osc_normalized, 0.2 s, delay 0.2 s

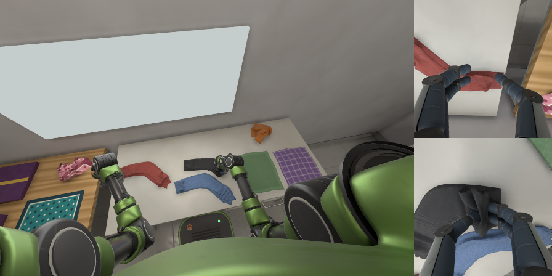R 421 -164 832, 0 0 -100, -77 -64 0, 11, tips 0 -13 146, 12 15 147, -12 15 146. L 439 455 932, 0 0 -100, 3 100 0, 42, tips 0 30 145, 12 -29 147, -12 -29 147. Base. Head -11 57. Camera 101 -12 1750, 53 -10 -84, -19 -98 0

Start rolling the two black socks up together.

[0.000, 0.000, 0.000, 0.000, 0.000, 0.000, 1.00, 0.000, 0.020, 0.002, 0.000, -0.031, -0.001, 0.000, -0.029, -0.001, 0.000, 0.000, 0.000, 0.000, 0.000, 0.000, 0.33, 0.000, 0.000, 0.000, 0.000, 0.000, 0.000, 0.000, 0.000, 0.000, 0.000, 0.000, 0.000, 0.000, 0.000]
